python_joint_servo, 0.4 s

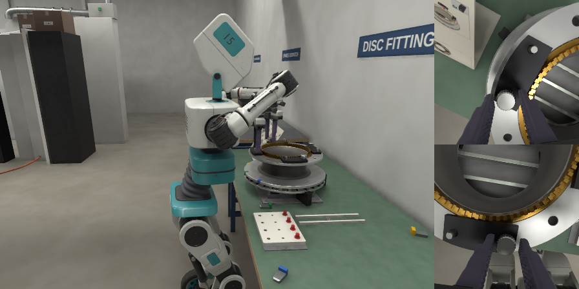R joints 124 -10 -103 94 -56 71 100, 298 117 248, 0 0 -100, -11 -99 0, 39. L joints 115 60 -107 105 103 -92 -107, 440 305 249, 0 0 -100, 49 -87 0, 39. Torso joints 342. Base. Camera -134 -1180 665, 16 95 -28, 99 -17 -1
right.servo_j([2.169, -0.169, -1.802, 1.647, -0.972, 1.246, 1.754])
right.gripper.move(0.039)
left.servo_j([2.006, 1.040, -1.863, 1.836, 1.799, -1.598, -1.861])
left.gripper.move(0.039)
torso.move(0.342)
base.move(0.000, 0.000, 0.000)

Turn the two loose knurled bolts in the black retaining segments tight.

right.servo_j([2.031, -0.148, -1.692, 1.650, -1.124, 1.366, 0.878])
left.servo_j([2.060, 1.032, -1.936, 1.839, 1.818, -1.566, -0.913])
torso.move(0.344)
